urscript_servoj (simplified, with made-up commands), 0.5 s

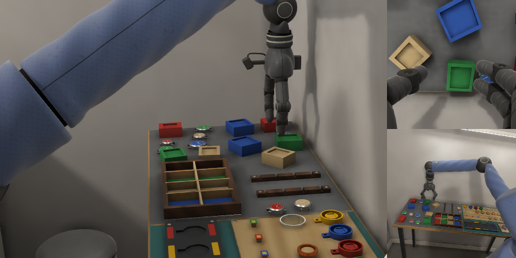R joints 121 13 -124 77 -71 36 100, 896 -49 79, -1 2 -100, 62 79 1, 69, tips 0 -47 176, 15 45 178, -15 45 178. Torso joints 415. Base. Camera -156 -1076 550, 58 75 -32, 78 -62 -5
servoj([2.1205, 0.2207, -2.1611, 1.3487, -1.2349, 0.6276, 1.7392])
rq_move(139)
set_thumb([0.000, -0.047, 0.176])
set_index([0.015, 0.045, 0.178])
set_middle([-0.015, 0.045, 0.178])
set_torso([0.415])
set_base([0.000, 0.000, 0.0000])

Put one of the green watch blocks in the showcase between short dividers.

servoj([2.0903, 0.1784, -2.2043, 1.2574, -1.2157, 0.6373, 1.6949])
rq_move(138)
set_index([0.015, 0.046, 0.178])
set_middle([-0.015, 0.046, 0.178])
set_base([0.000, 0.000, 0.0002])
